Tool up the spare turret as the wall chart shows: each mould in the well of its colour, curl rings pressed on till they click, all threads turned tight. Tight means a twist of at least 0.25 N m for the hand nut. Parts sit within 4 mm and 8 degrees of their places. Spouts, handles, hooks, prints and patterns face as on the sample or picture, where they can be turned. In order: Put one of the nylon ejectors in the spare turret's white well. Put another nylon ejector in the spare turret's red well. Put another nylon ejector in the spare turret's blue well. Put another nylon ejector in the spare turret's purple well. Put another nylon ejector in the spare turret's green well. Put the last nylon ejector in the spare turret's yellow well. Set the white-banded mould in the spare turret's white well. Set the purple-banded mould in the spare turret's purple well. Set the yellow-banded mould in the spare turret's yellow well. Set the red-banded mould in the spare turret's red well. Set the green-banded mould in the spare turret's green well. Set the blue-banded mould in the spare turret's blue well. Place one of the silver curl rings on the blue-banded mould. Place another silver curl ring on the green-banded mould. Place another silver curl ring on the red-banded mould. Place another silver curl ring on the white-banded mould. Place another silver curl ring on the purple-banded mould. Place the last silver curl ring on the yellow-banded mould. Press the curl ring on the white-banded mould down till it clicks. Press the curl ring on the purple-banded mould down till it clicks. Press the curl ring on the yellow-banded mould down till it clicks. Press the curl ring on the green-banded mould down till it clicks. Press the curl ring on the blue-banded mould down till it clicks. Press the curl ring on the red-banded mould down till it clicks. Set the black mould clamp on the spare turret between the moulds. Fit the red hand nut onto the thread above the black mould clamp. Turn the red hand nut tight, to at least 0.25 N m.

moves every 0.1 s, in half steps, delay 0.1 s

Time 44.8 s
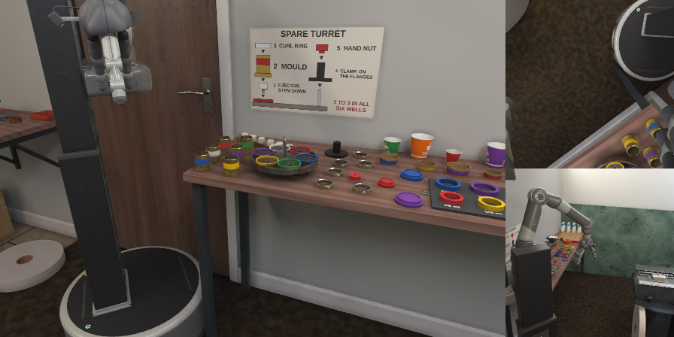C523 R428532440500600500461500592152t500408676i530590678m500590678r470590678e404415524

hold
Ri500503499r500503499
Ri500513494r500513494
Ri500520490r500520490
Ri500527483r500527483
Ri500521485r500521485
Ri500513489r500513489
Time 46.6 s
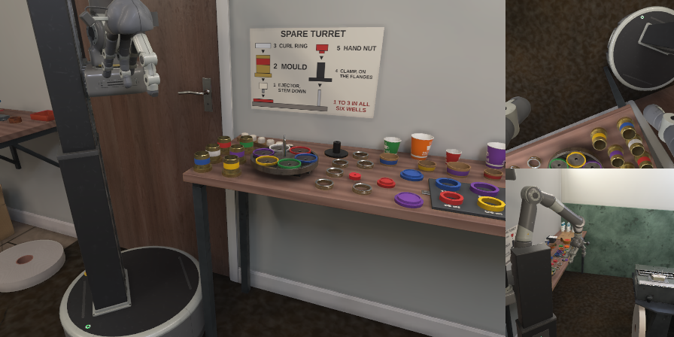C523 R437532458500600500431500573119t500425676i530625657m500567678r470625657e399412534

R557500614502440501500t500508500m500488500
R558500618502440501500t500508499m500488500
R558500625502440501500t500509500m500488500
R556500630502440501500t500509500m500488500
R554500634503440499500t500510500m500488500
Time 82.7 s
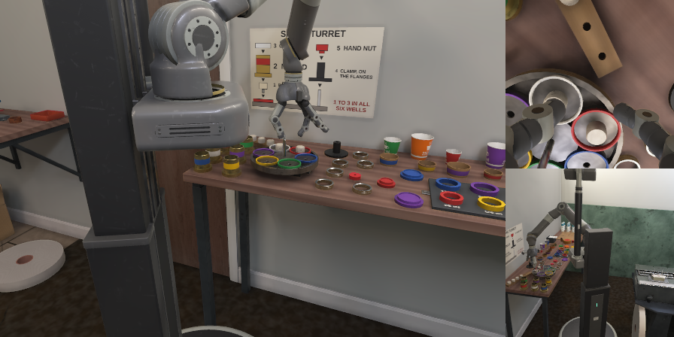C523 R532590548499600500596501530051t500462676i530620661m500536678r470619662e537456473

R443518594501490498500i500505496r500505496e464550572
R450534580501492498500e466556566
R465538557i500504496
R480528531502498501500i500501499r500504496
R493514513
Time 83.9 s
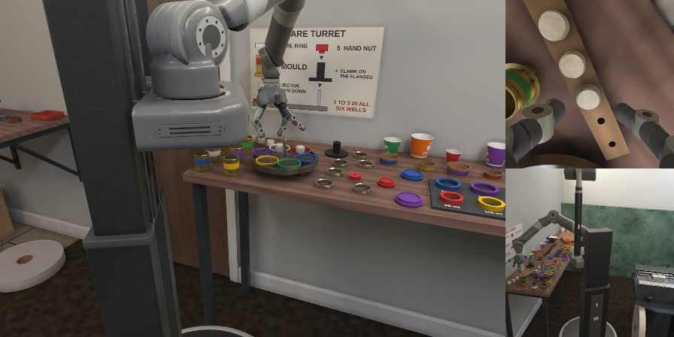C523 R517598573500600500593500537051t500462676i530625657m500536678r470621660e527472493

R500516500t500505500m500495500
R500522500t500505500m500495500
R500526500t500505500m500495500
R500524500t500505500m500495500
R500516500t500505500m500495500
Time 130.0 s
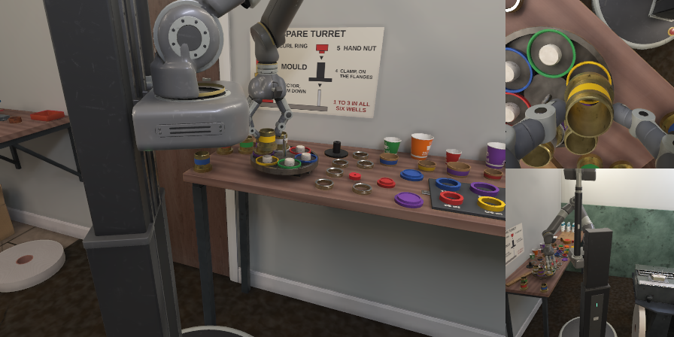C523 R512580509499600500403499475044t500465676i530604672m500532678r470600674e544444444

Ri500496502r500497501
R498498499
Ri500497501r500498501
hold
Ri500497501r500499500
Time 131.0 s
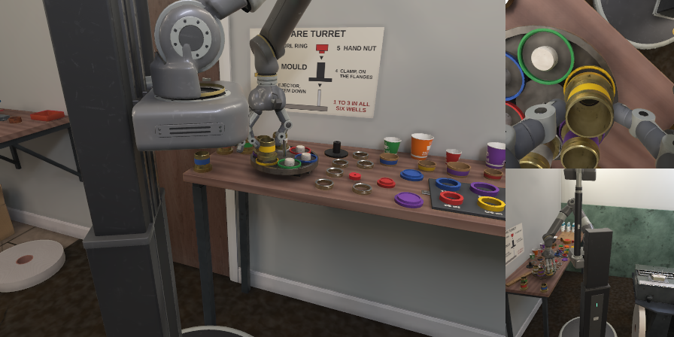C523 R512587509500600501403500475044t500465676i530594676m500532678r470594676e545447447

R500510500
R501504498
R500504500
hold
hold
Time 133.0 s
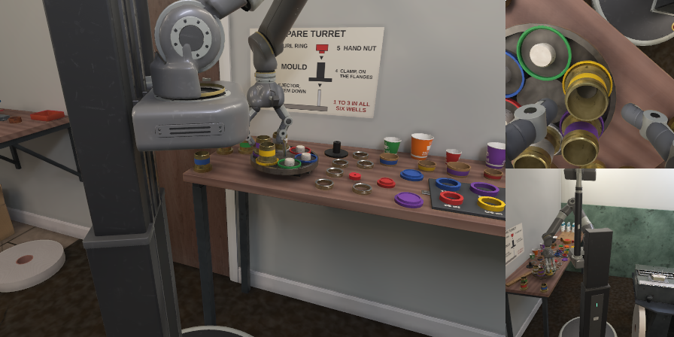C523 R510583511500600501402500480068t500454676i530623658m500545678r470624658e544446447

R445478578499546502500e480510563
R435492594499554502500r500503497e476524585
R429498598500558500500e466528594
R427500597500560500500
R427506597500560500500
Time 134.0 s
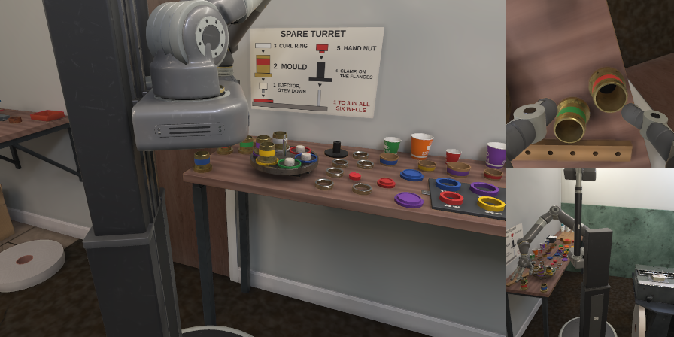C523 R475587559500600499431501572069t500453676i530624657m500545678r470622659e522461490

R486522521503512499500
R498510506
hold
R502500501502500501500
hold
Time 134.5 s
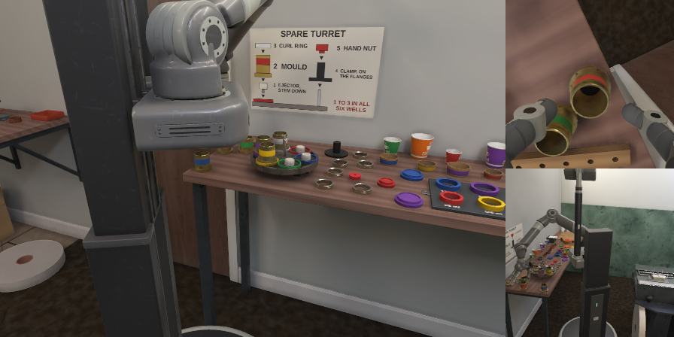C523 R472592564501600500438501579069t500453676i530624657m500545678r470622659e518468497

R501500498t500504500m500496500r500502498
R500510500t500505500m500495500
R501520503t500505500m500495500
R501530503t500505500m500495500r500503497
R502536501t500505500m500495500
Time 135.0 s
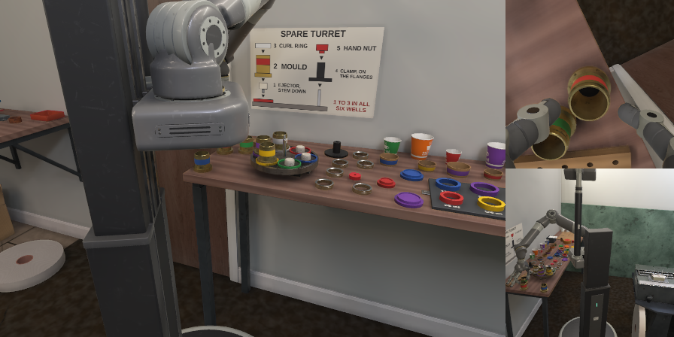C523 R472595564500600500438500579060t500457676i530624657m500541678r470621660e518469497

R501532498t500505500m500494500
R500520500t500505500m500494500
R500510500t500505500m500494500
Rt500501500m500494500
Rt500505499i500499501m500491498r500503497
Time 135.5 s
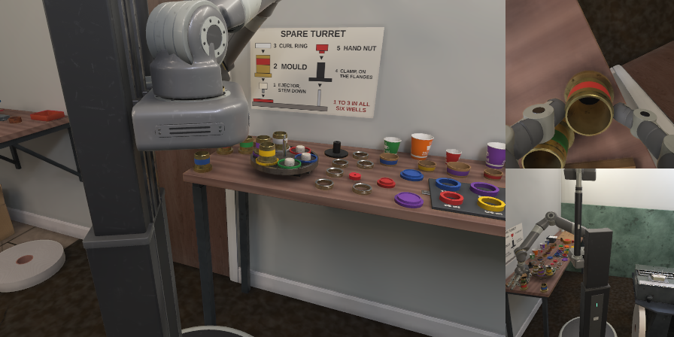C523 R472601564500600500438500579048t500463676i530624657m500534679r470621660e517473499

Rt500516495i500494505m500475491r500500499
R501500498t500527491i500493506m500461483r500496503
Rt500529490i500492506m500458481r500494505
Rt500529490i500492506m500457481r500495504
R501498498i500492506r500496503
Ri500492505
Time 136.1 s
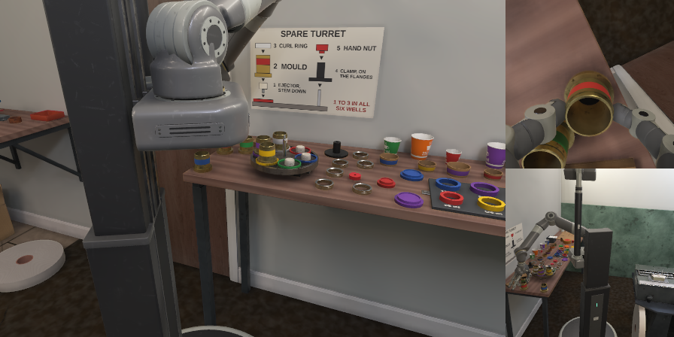C523 R472602564500600500438500579044t500465675i530615664m500532678r470612667e518473499

Ri500492505r500497502
Ri500492505
Ri500492505
R500492500i500492504r500499501
R500484500
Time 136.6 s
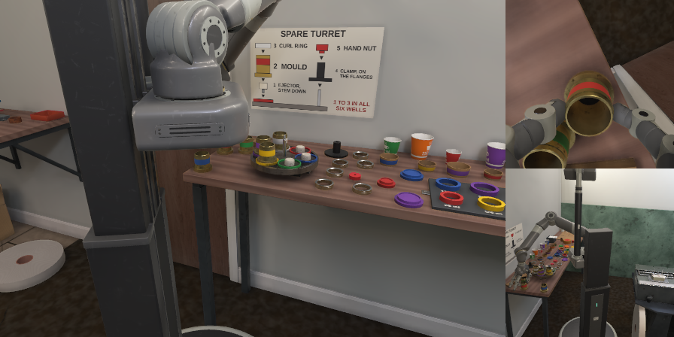C523 R472602564500600500438500579044t500465675i530603672m500532678r470608670e518473499

R503460499i500495502
R505428498e511462476
R520400490500502500500
R547394476500506500500
R578400466500510500500
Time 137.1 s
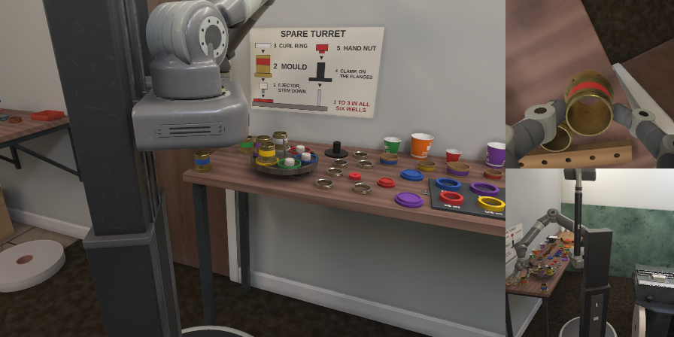C523 R474588563500600500439500579043t500465675i530596676m500532678r470606672e520465494

R602408453499512502500
R615428445497514501500
R620458443498514499500e548466419
R619482445498514499500
R619494445498516499500
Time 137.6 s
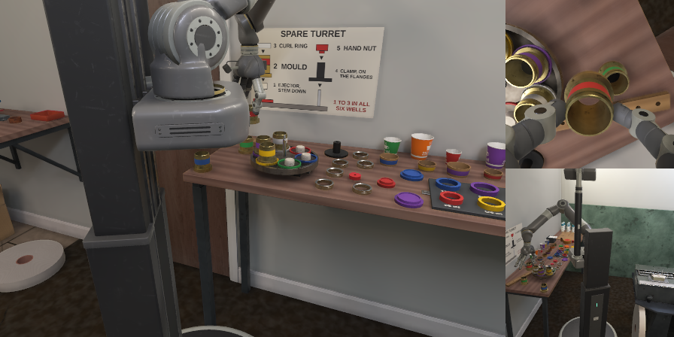C523 R501568551500600501448499585043t500465675i530596676m500532678r470606672e532448471

R618496444498516499500
R616496443500514500500
R605508450500512500500e532504446
R587526459498510499500e531518466
R558544474498508499500
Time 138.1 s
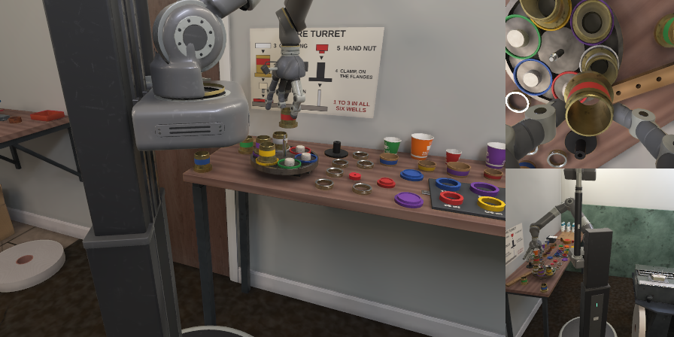C523 R533569536499600501460499592043t500465675i530596676m500532678r470606672e542446453

R526556488
R506550496
R500530500
R497512501
hold
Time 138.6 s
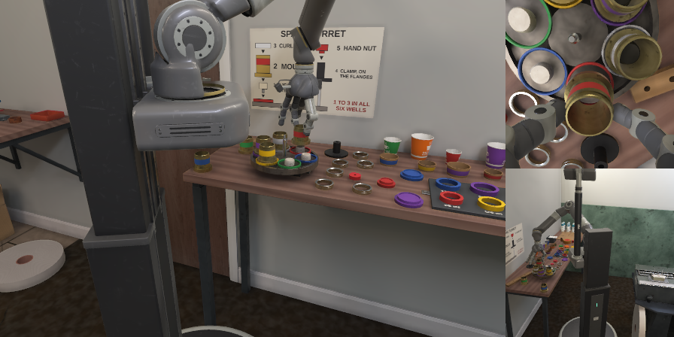C523 R541582533499600500463500593043t500465675i530596676m500532678r470606672e547453454

hold
hold
hold
hold
hold
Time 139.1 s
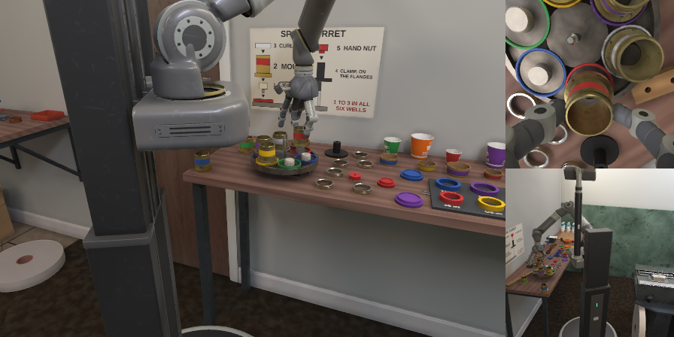C523 R541583533500600500463500593043t500465675i530596676m500532678r470606672e547454454

hold
R498500499
R498510499
R498518499
R497518501
R498514499
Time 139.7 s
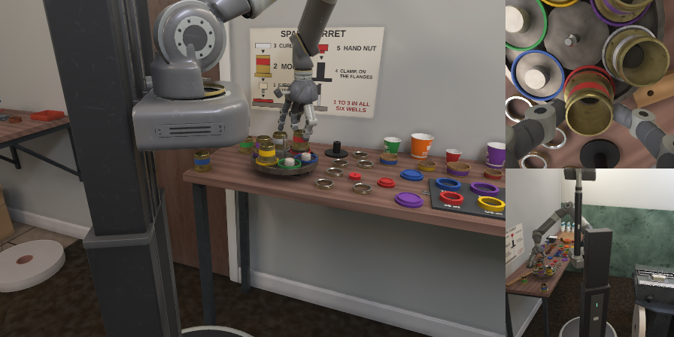C523 R541587533500600500463500593043t500465675i530596676m500532678r470606672e548455456

R501510498
R501504498
R500498500
hold
hold
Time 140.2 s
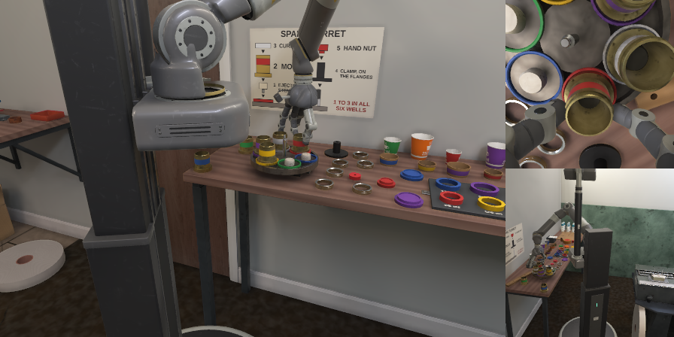C523 R541590533500600500463500593043t500465675i530596676m500532678r470606672e548457457

R498498499t500515496m500477493
Rt500499500m500499500r500501500
R498494499t500499500m500501500
R500494500t500498500m500503500
Rt500498500m500503500r500500501
Rt500495500i500508496m500506500r500505497
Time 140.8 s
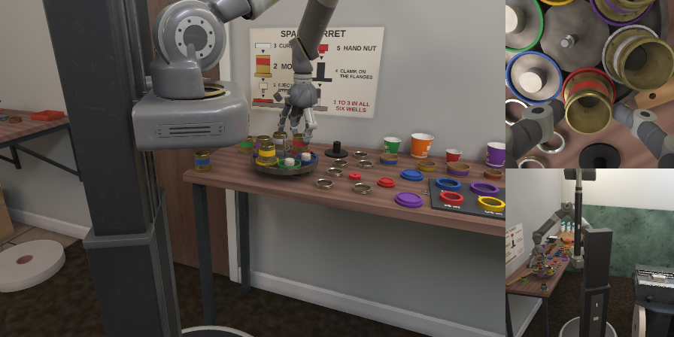C523 R541589533500600500463500593049t500462676i530596676m500534678r470606671e548457457

Rt500495500i500516491r500510492
Rt500497500i500517490r500508494
Rt500499500i500516489r500512490
Ri500512491r500511491
Ri500509493r500510492
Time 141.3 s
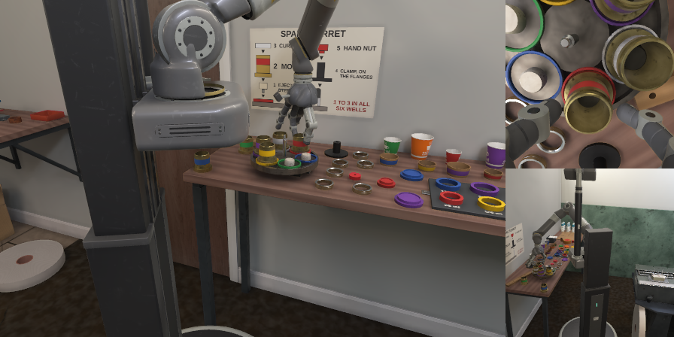C523 R541589533500600500463500593059t500458675i530616664m500540678r470612667e548457457

R501500498i500506495r500507495
Ri500504497
Ri500503498r500505496
R500500500r500506495
hold
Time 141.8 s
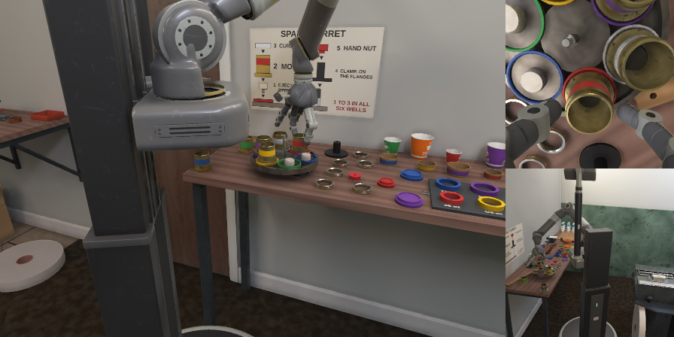C523 R541589533500600500463500593059t500458675i530625657m500540678r470621661e548457457

R500494500t500495500m500506500r500503497
R500484500
R490468505500504500500r500502498
R476450515500510500500r500504497e484476497
R454452533500518500500e476478513
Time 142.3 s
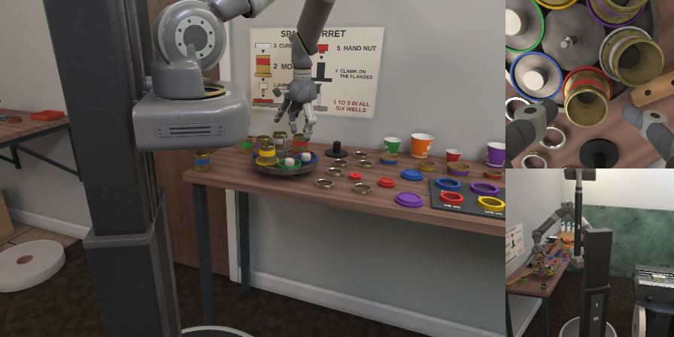C523 R539584534500600500465500594068t500454675i530625657m500545678r470622660e547455456

R427470550500528500500r500502498e468488542
R407488565500534500500e463498563
R397498569500538500500e457506574
R395510569500540500500e453518579
R395526569500540500500e452530583
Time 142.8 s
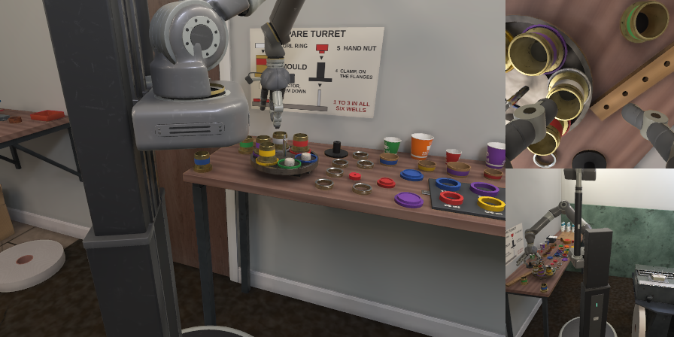C523 R517579549500600500495500600069t500453675i530625657m500545678r470625657e538452468

R402544567502538501500
R415556559502532501500
R437552541502524501500
R465534521502514501500
R487516508
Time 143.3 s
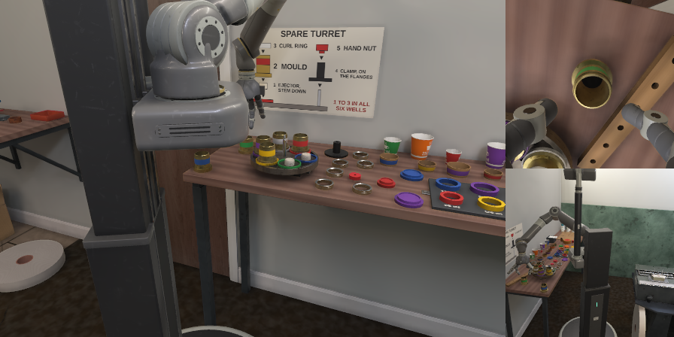C523 R494591564500600499525501597069t500453675i530625657m500545678r470625657e525463489

R497506501502502501500
hold
hold
hold
R501508498t500505500m500495500
R500520500
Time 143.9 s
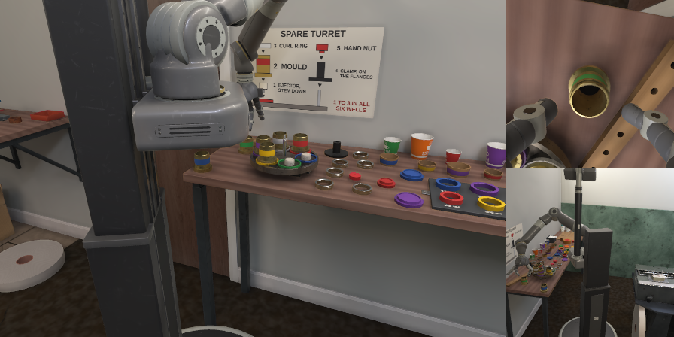C523 R493593565500600500527500596069t500453675i530625657m500545678r470625657e524465491

R500532500m500495500
R502534501t500505500m500495500
R501528498t500505500m500495500
R500520500m500495500
Rt500505500m500495500
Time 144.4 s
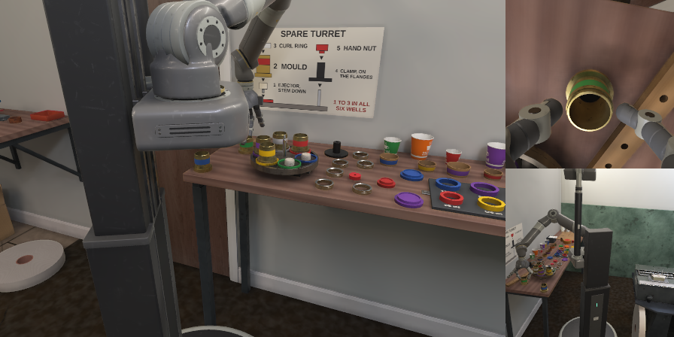C523 R493600565500600499527501596055t500460676i530625657m500538678r470625657e524469494

R500502500t500505500m500495500
Rt500499500m500495500
Rt500505499m500491498r500499501
R500498500t500516496i500496503m500475492r500494505
R500492500t500527492i500492506m500461484r500493506
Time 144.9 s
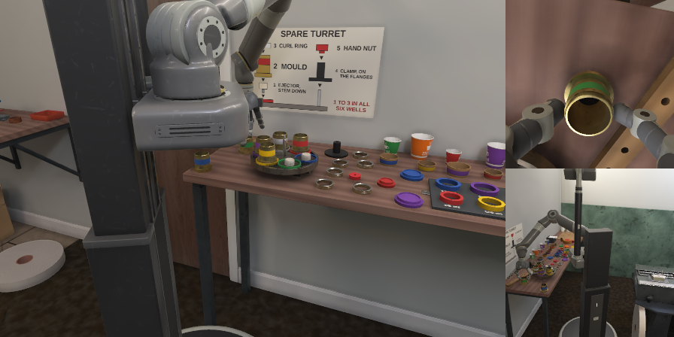C523 R493601565500600500527500596048t500462676i530625657m500533678r470624657e524470494

R501478498t500529490i500493506m500458481r500492506
R503446499t500530490i500492506m500457481r500492506e505470480
R505416493503502499500i500492506r500492506e508450467
R517398470500510500500i500492506m500456481r500492505
R532394446500518500500i500492505r500492505
